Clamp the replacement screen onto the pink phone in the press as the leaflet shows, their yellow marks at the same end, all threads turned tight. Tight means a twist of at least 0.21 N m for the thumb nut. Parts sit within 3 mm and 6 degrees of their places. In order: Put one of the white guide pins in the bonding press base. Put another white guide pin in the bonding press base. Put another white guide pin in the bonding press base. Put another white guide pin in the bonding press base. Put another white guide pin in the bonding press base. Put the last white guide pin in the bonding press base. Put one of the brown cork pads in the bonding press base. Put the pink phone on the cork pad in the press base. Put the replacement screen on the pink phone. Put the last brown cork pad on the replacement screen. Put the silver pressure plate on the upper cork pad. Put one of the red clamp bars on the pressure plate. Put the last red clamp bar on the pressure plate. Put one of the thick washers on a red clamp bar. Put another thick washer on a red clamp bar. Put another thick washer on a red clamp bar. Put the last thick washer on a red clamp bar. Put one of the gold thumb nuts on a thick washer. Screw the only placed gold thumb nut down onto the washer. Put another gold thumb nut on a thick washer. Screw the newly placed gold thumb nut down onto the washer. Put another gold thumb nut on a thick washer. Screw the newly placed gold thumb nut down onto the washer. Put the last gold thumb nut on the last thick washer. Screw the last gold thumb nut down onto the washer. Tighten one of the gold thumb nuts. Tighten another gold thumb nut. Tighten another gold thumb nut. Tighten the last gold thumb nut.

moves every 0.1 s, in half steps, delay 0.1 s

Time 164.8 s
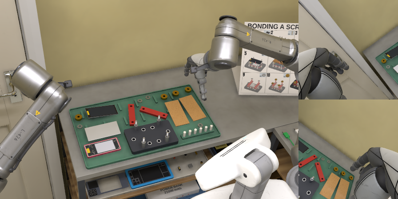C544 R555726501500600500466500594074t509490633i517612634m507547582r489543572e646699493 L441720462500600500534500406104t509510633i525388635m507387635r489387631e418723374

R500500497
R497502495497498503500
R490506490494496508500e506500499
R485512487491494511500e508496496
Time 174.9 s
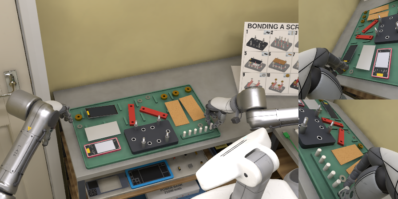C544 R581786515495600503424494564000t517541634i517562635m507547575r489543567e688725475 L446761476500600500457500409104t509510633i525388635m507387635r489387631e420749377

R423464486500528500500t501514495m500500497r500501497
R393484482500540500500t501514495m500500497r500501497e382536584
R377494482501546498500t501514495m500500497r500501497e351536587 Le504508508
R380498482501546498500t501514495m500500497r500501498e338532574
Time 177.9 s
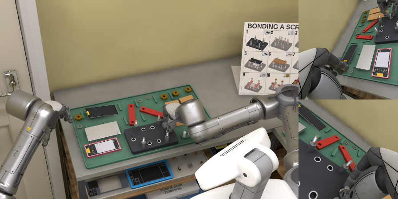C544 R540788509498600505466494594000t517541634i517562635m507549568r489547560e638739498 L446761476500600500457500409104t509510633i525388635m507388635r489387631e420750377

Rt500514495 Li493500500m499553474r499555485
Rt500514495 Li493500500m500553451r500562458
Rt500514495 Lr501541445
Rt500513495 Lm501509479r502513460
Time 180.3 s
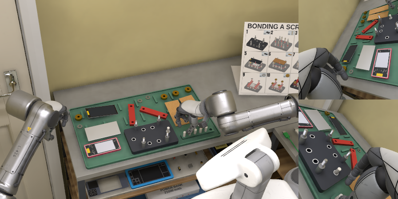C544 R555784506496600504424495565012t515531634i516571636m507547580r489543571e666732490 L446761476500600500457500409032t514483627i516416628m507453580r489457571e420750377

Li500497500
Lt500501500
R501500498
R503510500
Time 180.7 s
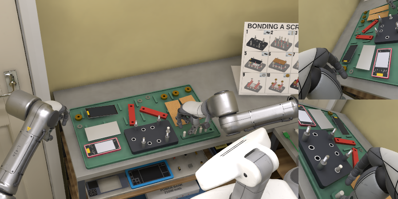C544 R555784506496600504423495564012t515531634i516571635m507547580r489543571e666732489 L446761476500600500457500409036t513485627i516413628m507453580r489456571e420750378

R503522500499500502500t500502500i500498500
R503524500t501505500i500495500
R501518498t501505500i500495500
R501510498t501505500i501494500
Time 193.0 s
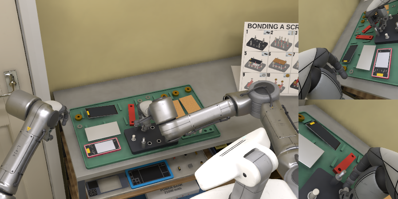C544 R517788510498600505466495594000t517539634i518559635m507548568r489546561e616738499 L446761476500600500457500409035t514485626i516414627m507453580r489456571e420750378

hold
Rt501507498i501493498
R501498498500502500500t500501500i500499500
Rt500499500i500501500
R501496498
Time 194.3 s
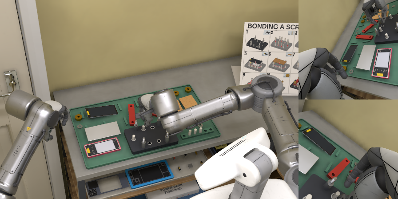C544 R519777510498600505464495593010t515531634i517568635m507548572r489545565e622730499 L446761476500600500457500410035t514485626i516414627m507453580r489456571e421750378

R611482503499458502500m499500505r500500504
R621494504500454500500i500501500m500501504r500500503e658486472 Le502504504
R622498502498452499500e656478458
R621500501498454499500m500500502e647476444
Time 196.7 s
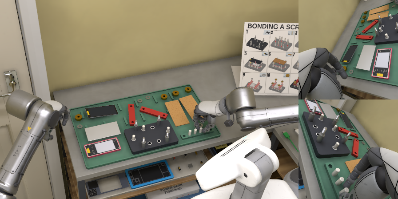C544 R570789512496600503414495550001t516537634i517561636m507547580r489543571e681729480 L446761476500600500457500409035t514485626i516414627m507453580r489456571e421751378

Rt500504499i501495498
R503498497t501509497i502490496m500500497r500500497
R503486497t501514495i502486494
R501470498t501513495m500500496r500500497
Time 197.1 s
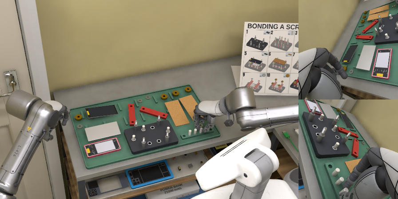C544 R570789512496600503414495550000t516538634i518559636m507547578r489543569e682728480 L446761476500600500457500409035t514485626i516414627m507453580r489456571e421751378

R501450498t501514495i502485494m500500497r500500497
R497436497t501515495i502486495m500500497r500500497
R473428498500512500500t501515495m500500497r500500497
R446432500500526500500t501515496m500500497r500501497e443482538
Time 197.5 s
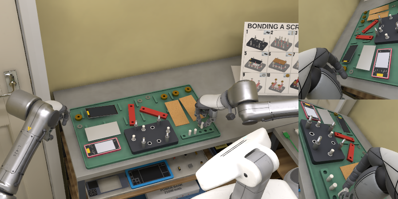C544 R570780512495600503414495550000t516538634i518558635m507547574r489544566e682723480 L446761476500600500457500409035t514485626i516414627m507453580r489456571e421751378

R413458501500538500500t501515496m500500497r500501497e405498559
R391484504500548500500t501515495m500500497r500501497
R379496502500552500500t502515495m500500497r500501498
R381500500502554501500t502514495m500501498
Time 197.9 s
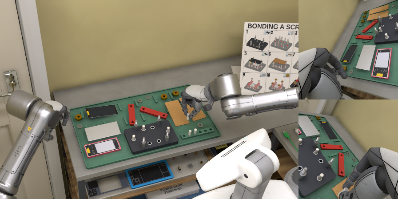C544 R550771512497600503434496575000t517538634i517559636m507547570r489545562e654723494 L446761476500600500458500409035t514485626i516414627m507453580r489456571e421751378

R389510500503552500500t502514495m500501498r500502499
R405524499503544500500t502514495m500501499
R437544498503528500500t502514495m500501499e406530508 Le502500504
R473556498t502514495e458532501
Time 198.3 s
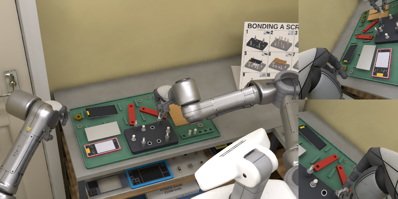C544 R529773513498600504461495592000t517538634i517559636m507548568r489547560e630727499 L446761476500600500457500409035t514485626i516414627m507453580r489456571e421751378

R496552499502502501500t502514495
R503538500t502514495
R503518500t502514495
Rt502514495
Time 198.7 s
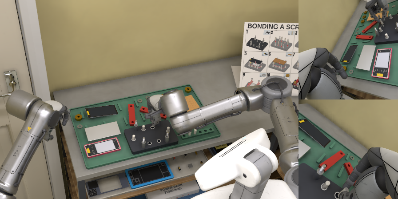C544 R525783513498600505466495594000t517538634i517559636m507549568r489547560e624733499 L446761476500600500457500410035t514485626i516414627m507453580r489456571e421751378

Rt502514495
Rt502514496
Rt502514496
R503498500503500505500t502514496
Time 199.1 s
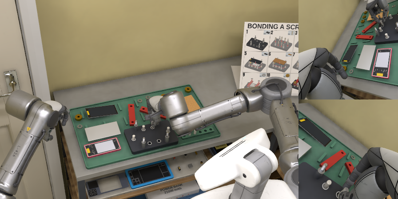C544 R525784513498600505465495594000t516538634i518558636m507549568r489547560e624734499 L446761476500600500458500409035t514485626i516414627m507453580r489456571e421751378

R503498500505500509500t502515495
R504500501504500508500
R504502501
R501504498
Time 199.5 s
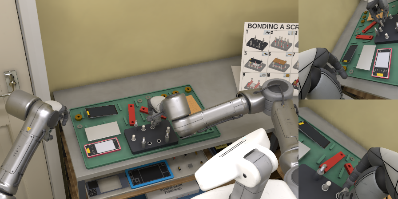C544 R525784513494600507466491593000t516538634i518558636m507549568r489547560e626736499 L446761476500600500457500409035t514485626i516414627m507453580r489456571e421751378

R501504498
R503506497
R504508498
R503508500
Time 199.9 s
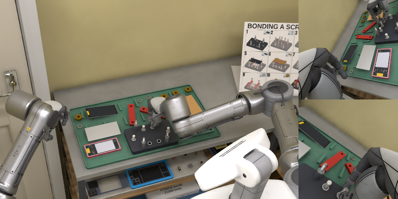C544 R525786513493599507466491593000t516538634i518558636m507549568r489547560e627737499 L446761476500600500457500409035t514485626i516414627m507453580r489456571e421751378

R503510500t502514495
R501512498
R503510500
hold
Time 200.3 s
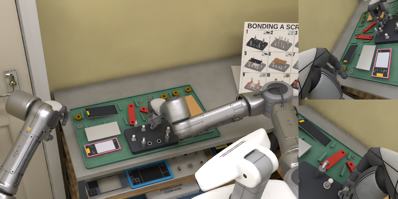C544 R525788513493600507466491594000t517539634i517559636m507549568r489547560e627738499 L446761476500600500457500409035t514485626i516414627m507453580r489456571e421751378

Rt502514495
R503498497t502514495
Rt502514496i503485494
Rt501510497i502488496
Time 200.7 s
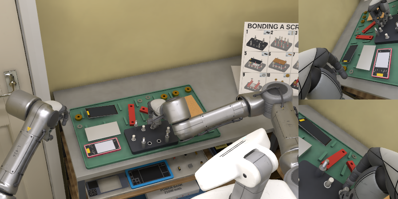C544 R525788513493599507466491594000t517539634i517559636m507549568r489547560e627738499 L446761476500600500457500409035t514485626i516414627m507453580r489456571e421751378

R501498498500502500500t500503499i500496499
Rt500500499i499500500
R503496500500502500500i500501500
Rt500499500
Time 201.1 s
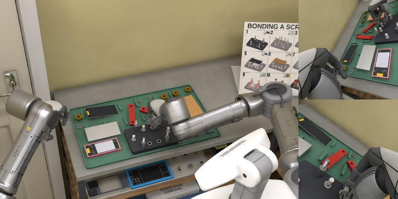C544 R525788513493600507467491594001t516537634i517560636m507549568r489547560e626738499 L446761476500600500457500409035t514485626i516414627m507453580r489456571e421751378

Ri500501499
R503494497t500497500i500503499
R503478497t499494500i499509499m500499503r500499503
R506460499500498500500t499497500i499505500m500498504r500498505
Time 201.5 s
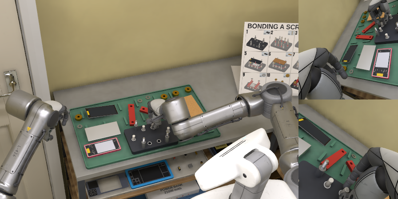C544 R525788513493600507467491594003t516536634i517562635m507549568r489547560e626738499 L446761476500600500457500409035t514485626i516414627m507453580r489456571e421751378

R523446498500492500500t499496500i499505500m500497506r500499506e527458502
R545440496500480500500t499496500i499503500m500499507r500499506e555454499
R582456492500460497500t500497500i500503500r500499505e611464488
R613482489498442496500t500500501m500500503r500498504e655474469
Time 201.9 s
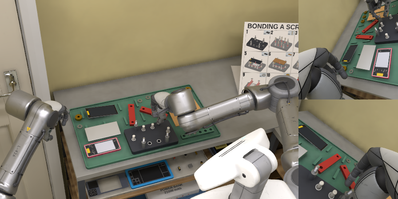C544 R531776513493600507457491590012t515530634i516570635m507546576r489545568e640729498 L446761476500600500457500409035t514485626i516414627m507453580r489456571e421751378

R625496489498434496500m500500502r500499502e668470449
R623502489498436496500m500500502
R603520488498446496500t500501500
R576532493498460496500m499501502
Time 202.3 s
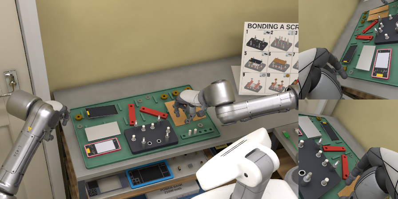C544 R554776511494600504424493565012t515530635i517571635m507546578r489543571e666724489 L446761476500600500457500410035t514485626i516414627m507453580r489456571e421751378

R545542496497480497500
R520540498m500501501
R506524499
R501508498500500500500
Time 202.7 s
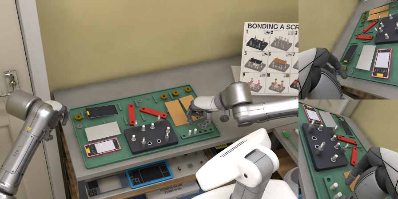C544 R565784510495600502413495550012t515531634i517571635m507547580r489543571e677725483 L446761476500600500457500409035t514485626i516414627m507453580r489456571e421751378

hold
hold
R500508497
R500520497t501502500i500499500
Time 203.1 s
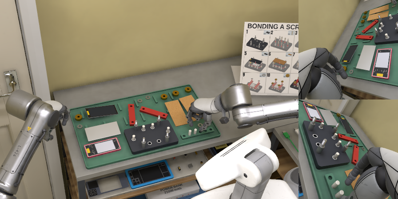C544 R565785510495600502413495550013t515531634i517571635m507547580r489543571e677725483 L446761476500600500457500409035t514485626i516414627m507453580r489456571e421751378

R501522498t501506500i500495500
R501518498
R501510498t501505500i500495500
Rt501505500i501495500
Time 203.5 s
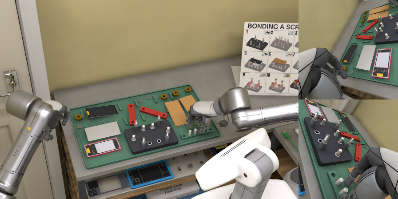C544 R565789510495600502413495550005t516536634i517567635m507547580r489543571e677728483 L446761476500600500457500409035t514485626i516414627m507453580r489456571e421751378

Rt501504500i501495500
Rt501504500i501495500
Rt500501499i500498499
Rt501507498i501494498m500500499r500500499
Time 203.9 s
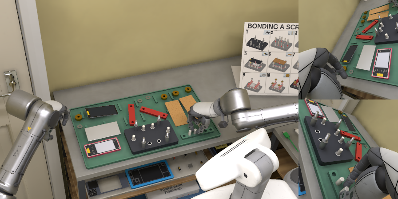C544 R565790510495600502413495550000t517539635i518563636m507547580r489543571e677728483 L446761476500600500457500409035t514485626i516414627m507453580r489456571e421751378

Rt501512496i501489496m500500496r500500497
R501496498t501515495i502487495r500500497
R501484498t501514495i502487495m500500497r500500497
R501468498t501514495i502487495m500500497r500500497
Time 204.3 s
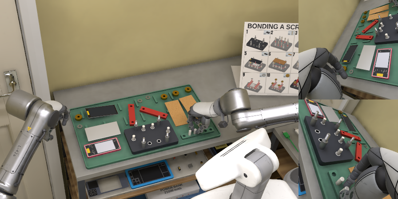C544 R565789510495600502413495550000t517541634i517561635m507547576r489543568e677728483 L446761476500600500457500409035t514485626i516414627m507453580r489456571e421751378

R501450498t501514495m500500497r500500497
R498436496500502500500t501514495m500500497r500500497e494456501
R476428488500512500500t501514495m500500497r500501497e476462514
R448432478500526500500t501513495m500500497r500501497e445476532
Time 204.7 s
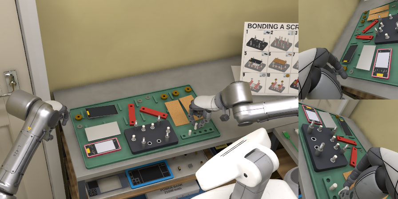C544 R564778509495600502414495551000t517541634i517561635m507548573r489544564e676720484 L446761476500600500457500409035t514485626i516414627m507453580r489456571e421751378

R419458467501540498500t501513495m500500497
R396484459501548498500t501514495m500500497r500501498
R388496457500552500500t501514495m500501497
R388500457502552501500t501514495r500502499
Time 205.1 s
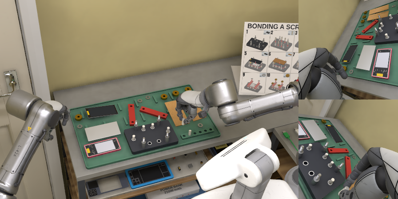C544 R546770502497600503434495575000t517541634i517561635m507548569r489545561e649722496 L446761476500600500458500409035t514485626i516414627m507453580r489456571e421751378

R395510458503550500500t501514495e327514531
R410524462501546498500t500514495e344512514
R442542473500528500500t500513495
R475556487502510501500t500513495
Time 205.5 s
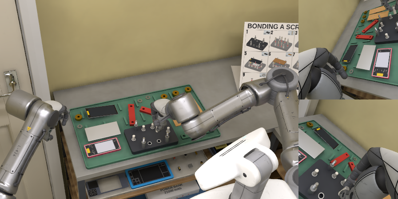C544 R526773495498600504461495592000t517541634i517561635m507549568r489547560e622724499 L446761476500600500457500409035t514485626i516414627m507453580r489456571e421751378

R495550496502502501500t500514495
R501536498t500514496
R503518497t500514496i502487495
R503506497t500514495
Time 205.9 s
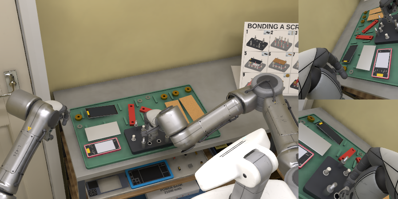C544 R523783494498600505466495594000t517541634i517561635m507549568r489547560e616731499 L446761476500600500457500410035t514485626i516414627m507453580r489456571e421751378

Rt500514495
Rt500514495
Rt500513495
Rt500513495
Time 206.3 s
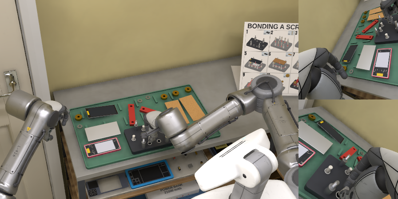C544 R523784493498600505466495594000t517541634i517561635m507549568r489547560e616732499 L446761476500600500458500409035t514485626i516414627m507453580r489456571e421751378

R501500498t500514495
R501502498t500514495
R501504498t500514495
R503504500t500514495
R503504500t500514495
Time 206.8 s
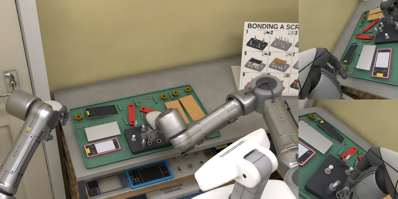C544 R523785493498600505466495594000t517541634i517561635m507549568r489547560e616733499 L446761476500600500457500409035t514485626i516414627m507453580r489456571e421751378

R504506498t500514495
R503508497t500514495
R501508498t500514495
R501506498t500514495
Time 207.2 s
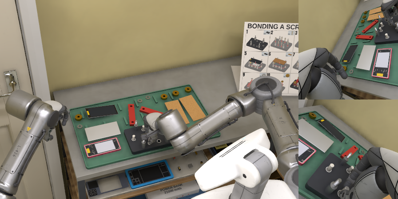C544 R523787493498600505466495594000t517541634i517561635m507549568r489547560e616734499 L446761476500600500457500409035t514485626i516414627m507453580r489456571e421751378

R503506500t500514495
R504504498t500514495
Rt500514495
Rt500514495
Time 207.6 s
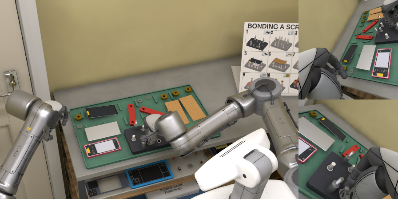C544 R523788493498600505466495594000t517541634i517561635m507549568r489547560e616735499 L446761476500600500457500409035t514485626i516414627m507453580r489456571e421751378

Rt500514495
Rt500514495
Rt500507498i501493498
R501498498500502500500t500501500i500499500
Rt500499500i500501500
R503498500500502500500
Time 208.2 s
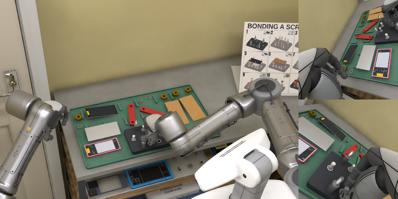C544 R523788493498600505466495594000t517539634i517563636m507549568r489547560e616735499 L446761476500600500457500409035t514485626i516414627m507453580r489456571e421751378

Rt500499499i500501499
R503496500
R501488498t499495500i499505500m500500501e497488500
R501474498t499495500m500500502r500498505e502478501
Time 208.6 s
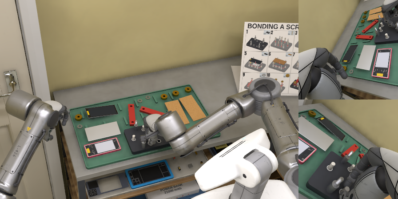C544 R523787494498600505467495594003t516537634i517565635m507549568r489547560e616734499 L446761476500600500457500409035t514485626i516414627m507453580r489456571e421751378

R506458499t499495501i499505501m500499507r500497507
R512442502t499496500m500499505r500498507
R531440510500486500500i500502500m500497505r500499505
R565454522500464500500m499499504r500500504
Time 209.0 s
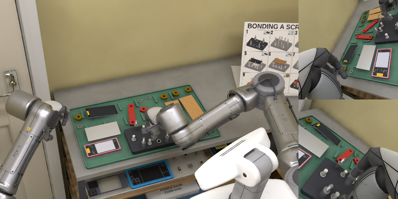C544 R524778494498600505465495594011t515532634i516570636m507547574r489544568e617729499 L446761476500600500457500409035t514485626i516414627m507453580r489456571e421751378

R593472532500448500500m499499504e655474488
R609488538499440502500
R610500539499440502500m500500502
R606506538500442500500m500501502
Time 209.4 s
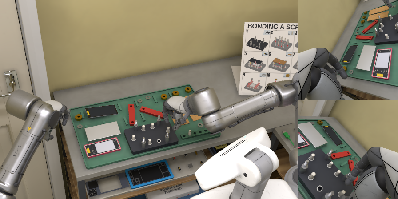C544 R544773501497600504433495574011t515531634i517571635m507546578r489544571e647723497 L446761476500600500457500410035t514485626i516414627m507453580r489456571e421751378

R586518531500452500500
R559540523499470502500
R534550512499486502500m500501501
R515544504
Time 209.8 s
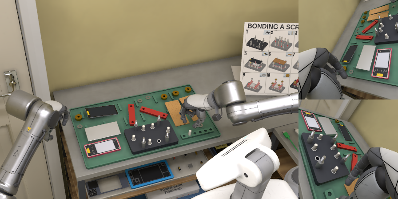C544 R559779508495600503414494551012t515531634i517571635m507547579r489544571e671722487 L446761476500600500458500409035t514485626i516414627m507453580r489456571e421751378

R504528498e499510502
Re493504502
R501500498 Le500500503
hold
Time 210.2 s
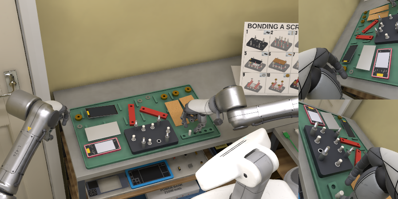C544 R560785508495600503413494550012t515531634i517571635m507547580r489544571e673725486 L446761476500600500457500410035t514485626i516414627m507453580r489456571e421751378

hold
R501512498
R500520500i500499500
R500522500t500504500i500495500
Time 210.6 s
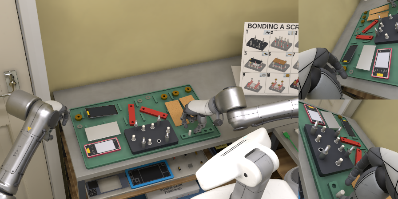C544 R560787508495600503413494550012t515531634i517571635m507547580r489544571e673726486 L446761476500600500457500409035t514485626i516414627m507453580r489456571e421750378

R500518500
R501510498i500495500
Rt500503500i500495500
Ri501495500
